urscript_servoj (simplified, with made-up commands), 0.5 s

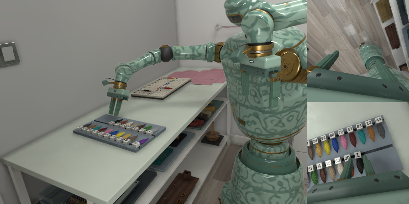R joints 110 34 -106 65 -93 60 -24, 733 -218 73, 39 28 -88, 59 -81 0, 30. L joints 29 129 7 132 164 -99 67, 336 333 251, -4 0 -100, 1 -100 0, 110. Torso joints 191. Base. Camera 769 889 490, -20 -92 -33, -96 25 -10
right: servoj([1.9198, 0.5897, -1.8434, 1.1284, -1.6220, 1.0464, -0.4253])
right: rq_move(186)
left: servoj([0.5060, 2.2428, 0.1199, 2.3010, 2.8605, -1.7267, 1.1612])
left: rq_move(0)
set_torso([0.191])
set_base([0.000, 0.000, 0.0000])

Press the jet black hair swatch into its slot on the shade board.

right: servoj([1.8281, 0.4950, -1.8151, 0.9696, -1.5889, 1.0049, -0.4988])
set_base([0.000, 0.000, -0.0002])
